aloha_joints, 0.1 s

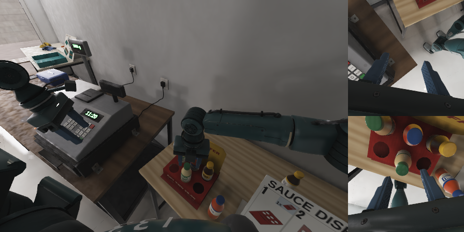R joints 87 -1 -103 86 88 -77 74, 388 91 170, 0 0 -100, 24 -97 0, 52. L joints 96 115 -87 125 107 -84 -47, 276 429 306, 20 -28 -94, -84 -54 -2, 61. Torso joints 490. Base. Camera 108 34 628, 71 30 -64, 39 -92 0
[1.677, 2.000, -1.512, 2.173, 1.866, -1.473, -0.817, 0.56, 1.519, -0.025, -1.793, 1.504, 1.532, -1.343, 1.295, 0.47, 0.490, 0.000, 0.000, 0.000]

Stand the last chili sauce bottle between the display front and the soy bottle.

[1.678, 1.999, -1.507, 2.173, 1.869, -1.479, -0.815, 0.56, 1.578, 0.119, -1.789, 1.728, 1.542, -1.350, 1.202, 0.47, 0.489, 0.000, 0.000, 0.000]
